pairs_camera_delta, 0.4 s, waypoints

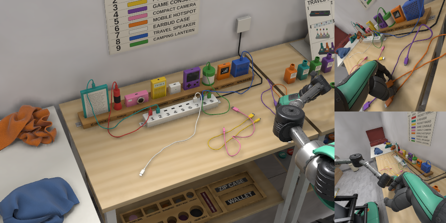R 695 -181 1774, -14 99 -9, -98 -13 14, 12, tips 15 28 124, 15 66 125, 6 43 74, -10 40 66, -21 39 60. L 489 18 1929, 0 74 68, 98 13 -13, 14, tips 16 -27 124, 15 -67 125, 6 -43 74, -10 -40 66, -22 -39 60. Base. Camera 1324, 1 -74 -67

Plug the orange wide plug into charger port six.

R: position x=+1 y=+1 z=+1 grip=+1 thumb thumb_x=+0 thumb_y=+0 thumb_z=+0 index index_x=+0 index_y=+0 index_z=+0 middle middle_x=-1 middle_y=+0 middle_z=+0 ring ring_x=+0 ring_y=+1 ring_z=-1 little little_x=+0 little_y=+0 little_z=+0 | L: position x=-2 y=+7 z=-2 rotation rx=-0.3 ry=+0.3 rz=+0.3 grip=+1 thumb thumb_x=-3 thumb_y=+1 thumb_z=+0 index index_x=+0 index_y=-1 index_z=+0 middle middle_x=+0 middle_y=+0 middle_z=+0 ring ring_x=+0 ring_y=+1 ring_z=-1 little little_x=+0 little_y=+0 little_z=+0 | base forward=+0 left=-1 turn_left=+0.0
